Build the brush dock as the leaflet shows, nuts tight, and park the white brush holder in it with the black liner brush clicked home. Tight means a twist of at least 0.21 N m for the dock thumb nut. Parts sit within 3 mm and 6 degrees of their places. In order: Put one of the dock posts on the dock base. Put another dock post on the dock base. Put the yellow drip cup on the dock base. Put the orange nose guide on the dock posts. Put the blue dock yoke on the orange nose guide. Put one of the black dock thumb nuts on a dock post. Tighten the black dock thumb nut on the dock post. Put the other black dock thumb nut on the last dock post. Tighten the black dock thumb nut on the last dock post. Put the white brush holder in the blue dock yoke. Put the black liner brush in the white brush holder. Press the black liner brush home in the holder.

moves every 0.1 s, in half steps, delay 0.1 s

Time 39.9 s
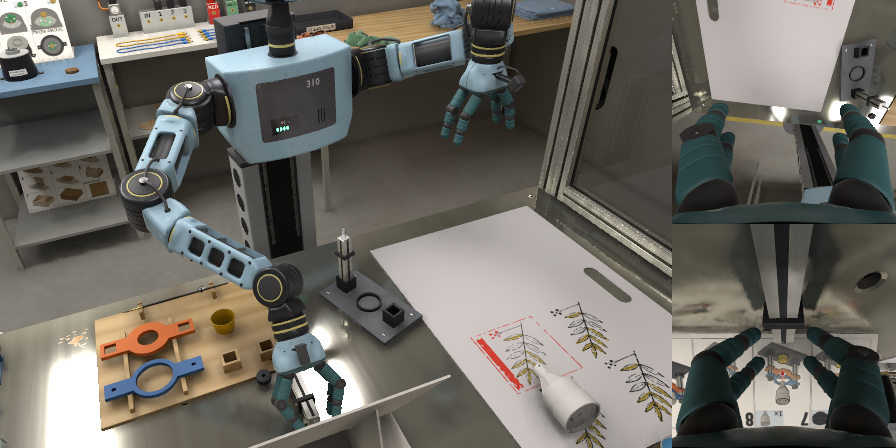C534 R483690384525576440592500539047t519469631i519531631m481531631r481470631e407630459 L563614492500600500413500451111t519566631i519434631m481434631r481566631e578593559

hold
hold
hold
Rt500506500i500494500m500494500r500505501
Rt500512500i500488500m500488500r500511501
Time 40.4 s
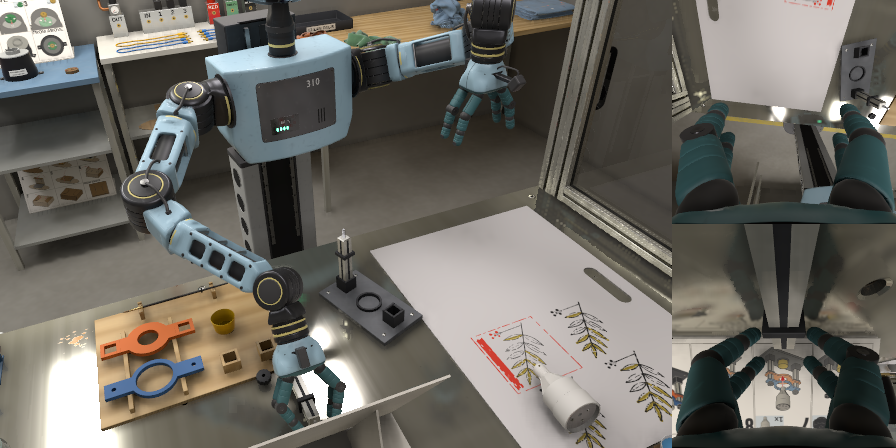C534 R483691384525576440592500539047t519469631i519531631m481531631r481470631e407630459 L563614492500600500413500451111t519566631i519434631m481434631r481566631e578593559

Rt500512500i500488500m500488500r500512500
Rt500512500i500488500m500488500r500512500
Rt500504500i500496500m500497500r500503500
Rt500505499i500493498m500493498r500507498
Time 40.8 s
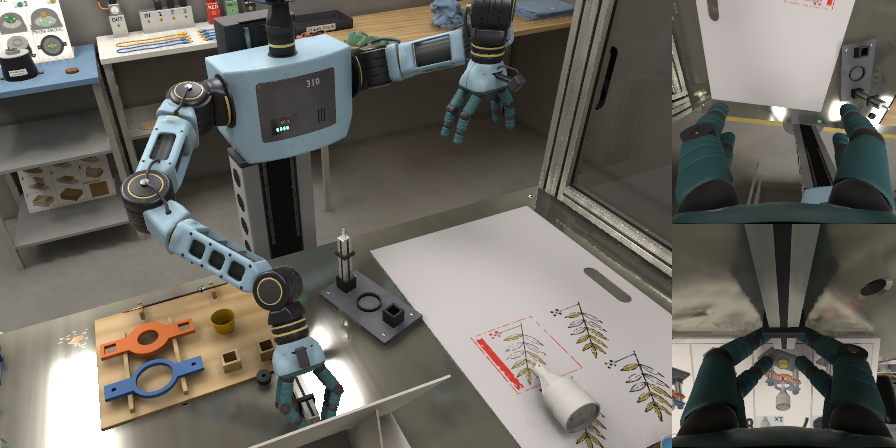C534 R483691384525576440592500539020t519483631i519519631m481518631r481482631e407630459 L563614492500600500413500451111t519566631i519434631m481434631r481566631e578593559

Rt500508497i500488496m500488496r500512496
Ri500488496m500488496
R500494502m500491497r500509497
R500480504504500502500i500489496
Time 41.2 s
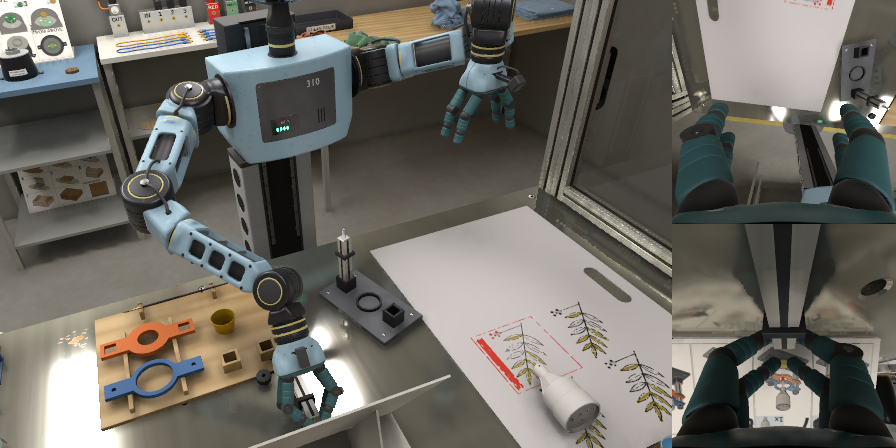C534 R483691384525576440592500539015t519485631i519516631m481507628r481492628e407630459 L563614491500600500413500451111t519566631i519434631m481434631r481566631e578593559

R500460504508500503500t500507498
R498434504516500507500
R497412508525500510500
R491394521535500516500e527444488
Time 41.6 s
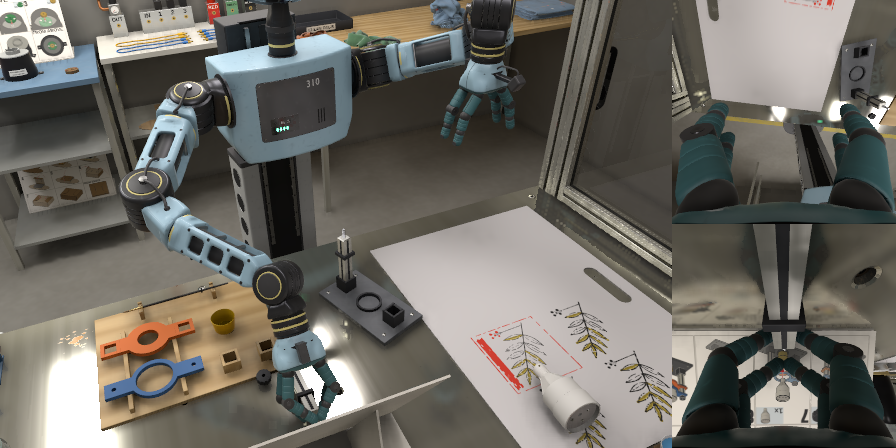C534 R483685384524580444592500539015t519485631i519516631m481507628r481493628e408627458 L563614491500600500413500451111t519566631i519434631m481434631r481566631e578593559

R487384539543500519500e529436490
R478386562552500523500e530432492
R469396582556500522500e524444494
R463414599558500524500e516454497
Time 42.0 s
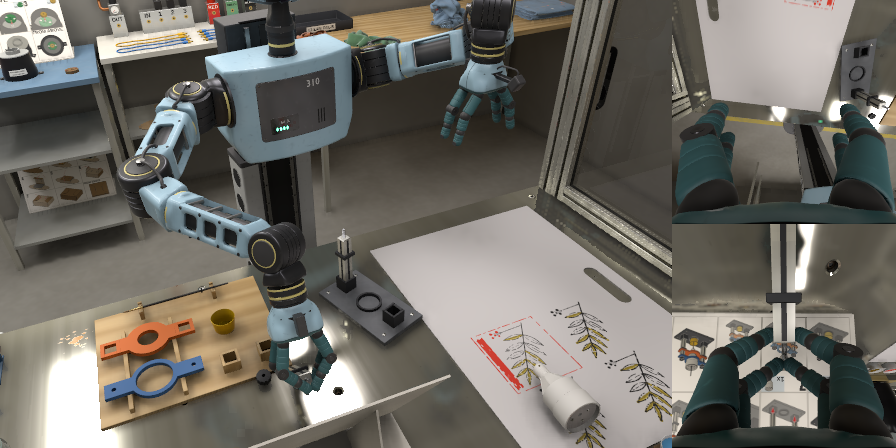C534 R481670389516590461592500539015t519485631i519516631m481507628r481493628e410619457 L563614491500600500413500451111t519566631i519434631m481434631r481566631e578592559

R455430609556500522500
R453446613549500521500
R459452609539498517500
R498450592525494512500
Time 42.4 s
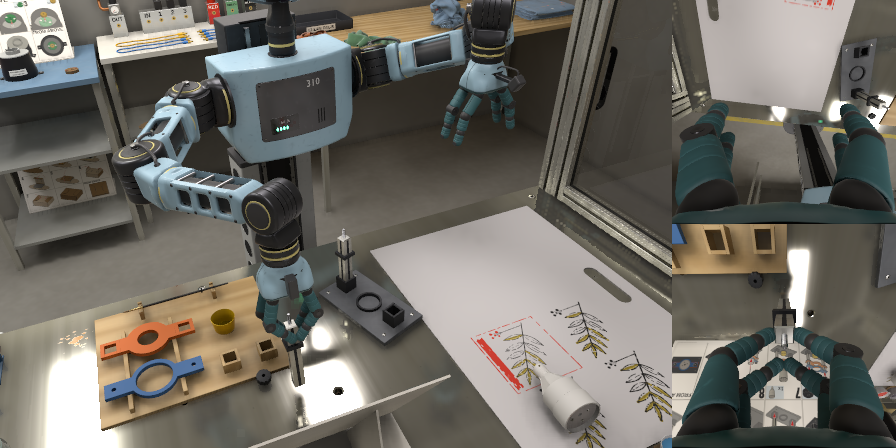C534 R474658406505599488592500538015t519485631i519516631m481507628r481493628e410613457 L563614492500600500413500451111t519566631i519434631m481434631r481566631e578592559

R545446575512490505500
R593458566502484500500
R623474564496478498500
R635492565492474495500t500507497i500489496m500497499r500504499
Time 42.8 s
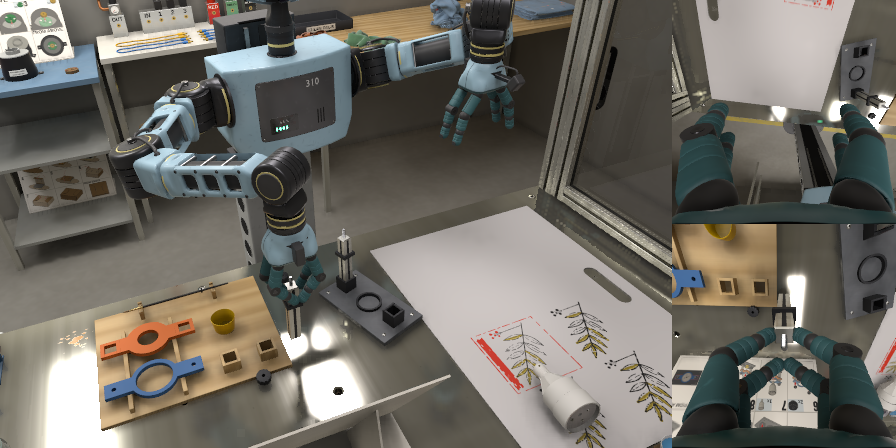C534 R480650420501600498590500544013t519486631i519515630m481507628r481493628e415610457 L563614491500600500413500451111t519566631i519434631m481434631r481566631e578592559

R639500567489472493500
R635504567489472491500
R629506564491474491500
R616506556491478493500
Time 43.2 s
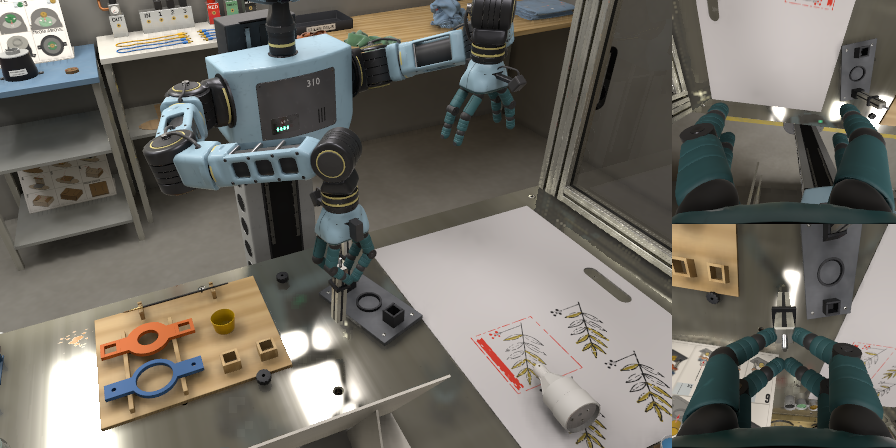C534 R500650429504600494583500555012t519487630i519515630m481507628r481494628e426609458 L563614492500600500413500451111t519566631i519434631m481434631r481566631e578592559

R602506549494482494500
R583504541496488494500
R562502532498492496500
R540500521498494496500
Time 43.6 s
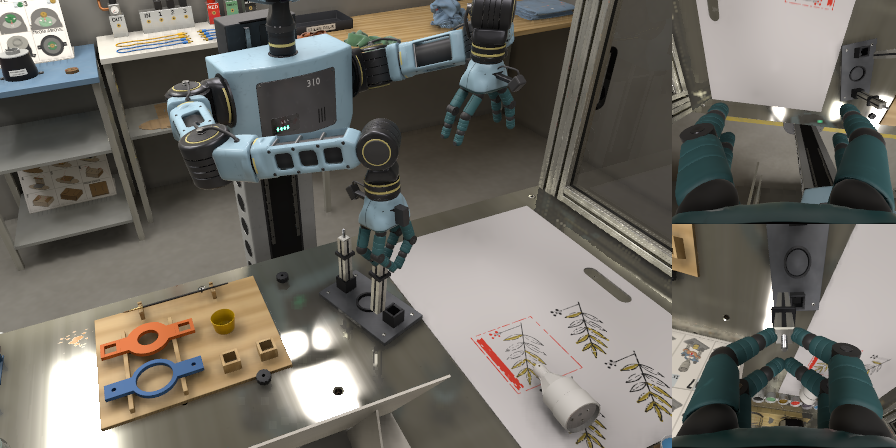C534 R518651437508599491577500564010t519487630i519514630m481507628r481494628e440609462 L563614492500600500413500451111t519566631i519434631m481434631r481566631e578592559

hold
hold
hold
hold
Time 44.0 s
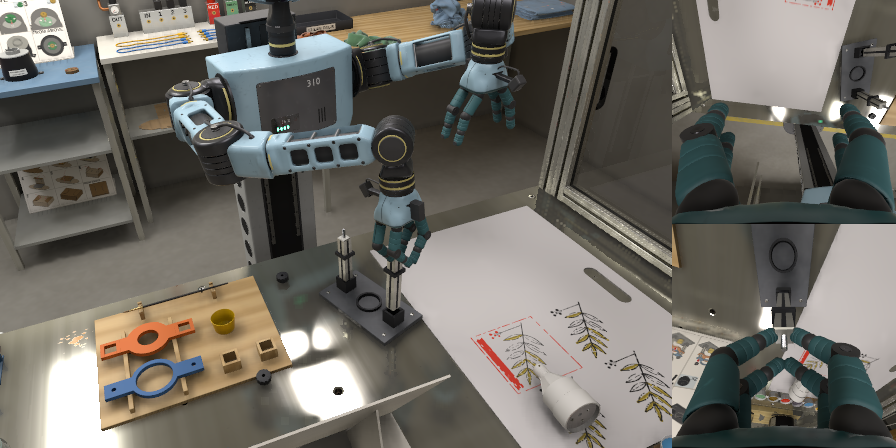C534 R523651439509599490575500566009t519488630i519513630m481507628r481494628e444609464 L563614492500600500413500451111t519566631i519434631m481434631r481566631e578592559

hold
R494500502500500494500t500512496i500482492m500487494r500512494
R490500503497500492500t500520490i500471483m500476485r500523485
R490500501497500492500t500522488i500467479m500473481r500527481
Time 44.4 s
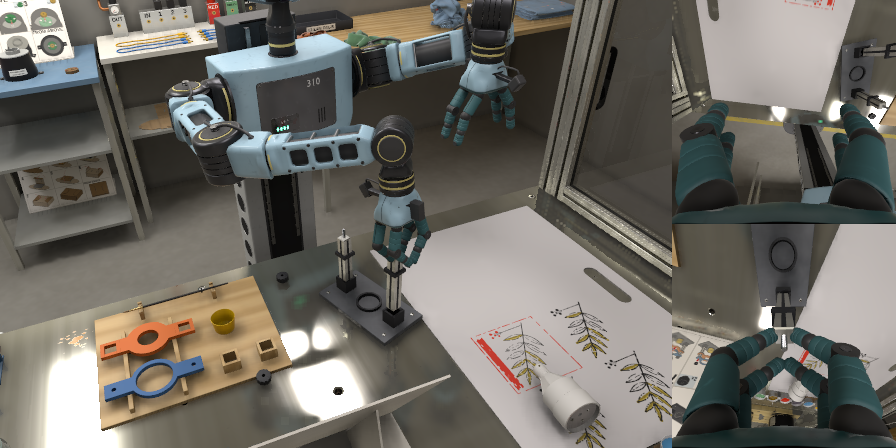C534 R523651439510599490575499566008t519488630i519512630m481506628r481494628e444609463 L563614492500600500413500451111t519566631i519434631m481434631r481566631e578592559

Rt500521489i500468480m500475483r500525483
Rt500519491i500470482m500477485r500523485
R498498502t500518491i500471483m500478486r500522486
Rt500517492i500471484m500479487r500521487
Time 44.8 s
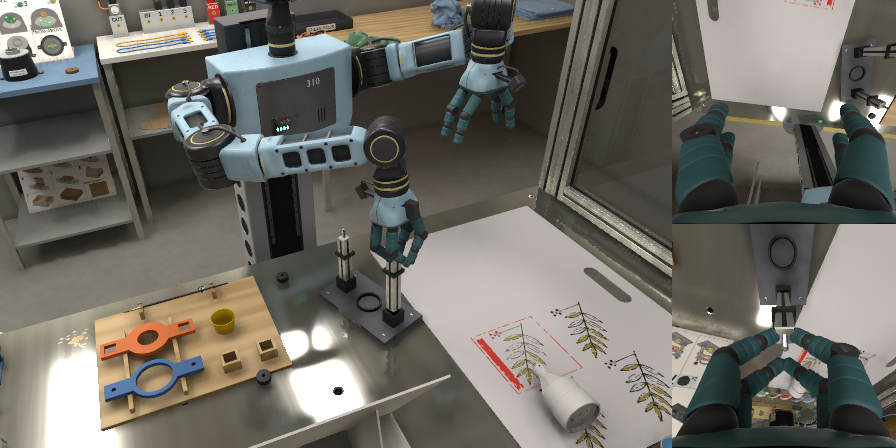C534 R522651439513598489575497566007t519489629i519512630m481505627r481495628e441610462 L563614492500600500413500451111t519566631i519434631m481434631r481566631e578592559

Ri500472485m500480488
Rt500517492i500473485m500481488r500520488
R498502502t500516492m500481489r500519489
R498504502t500516493i500473486m500482490r500518490
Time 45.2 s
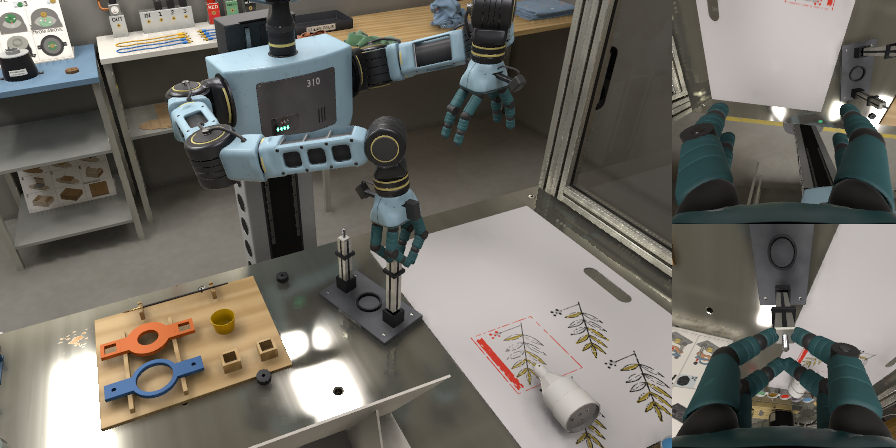C534 R522651439513598489575497566009t519488630i519514631m481505628r481495628e441610462 L563614492500600500413500451111t519566631i519434631m481434631r481566631e578592559

R498506500500502500500t500516493i500474486m500483490r500517490
R498506500i500473486
R498508500i500473486
R496508502
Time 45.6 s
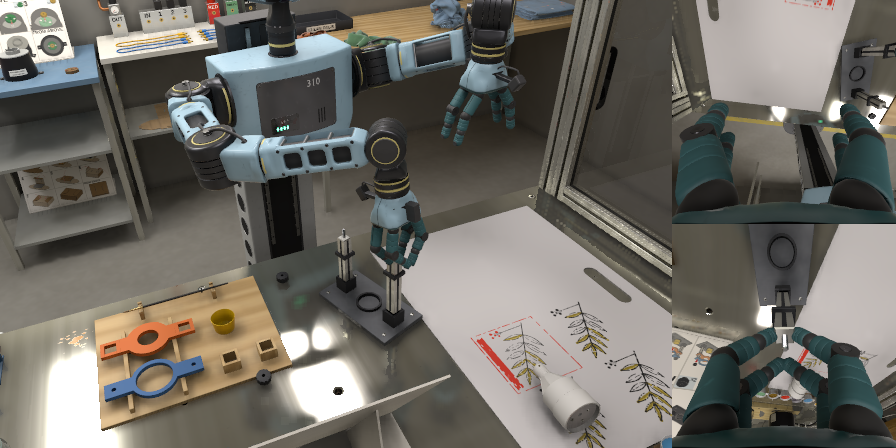C534 R522652439513598489575497566011t519487630i519514631m481505628r481494628e441610462 L563614492500600500413500451111t519566631i519434631m481434631r481566631e578592559

R496510502t500516493i500474486m500484491r500516491
R496508502i500474487m500485492r500515492
Rt500515493i500474487m500486492
hold
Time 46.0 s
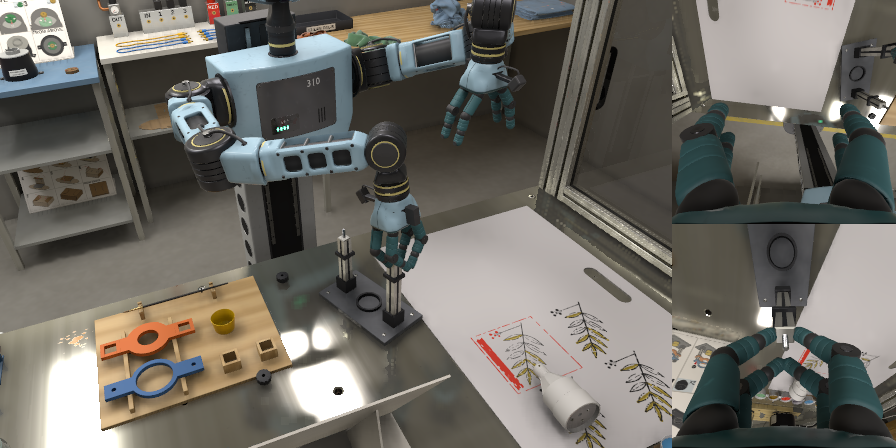C534 R522654439513598489576497565014t519486631i519516632m481505628r481494628e441611462 L563614492500600500413500451111t519566631i519434631m481434631r481566631e578592559

hold
hold
R498514500500498500500t500517493i500472486m500484491r500516491
R498528500502498500500
R498536500
